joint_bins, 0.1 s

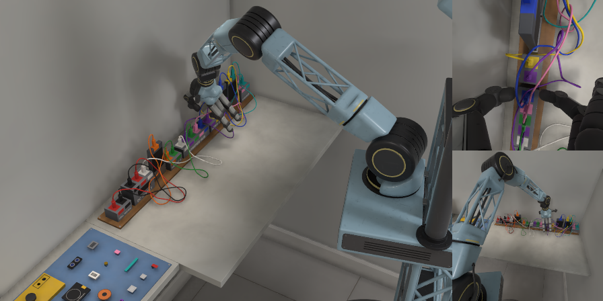R joints 14 58 -28 82 28 33 143, 760 -480 915, 13 -24 -96, -96 20 -18, 42, tips 0 -34 158, 30 125 157, 0 31 160, -30 125 157. Torso joints 590. Base. Camera 122 1434 2290, 22 -76 -61, -96 -27 -2

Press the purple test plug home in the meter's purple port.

129 130 129 127 129 127 128 71 128 128 128 128 128 128 128 128 128 128 128 128 128 128 128 128
